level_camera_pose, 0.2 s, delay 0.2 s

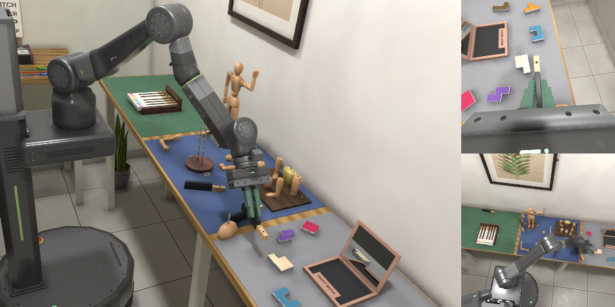R 157 688 932, 26 76 -60, -91 -1 -41, 10. Base. Camera 799, 6 48 87, 99 -13 0
R539672483526576440409499459010 B500500500

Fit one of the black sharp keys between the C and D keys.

R537666506525576440409498459000
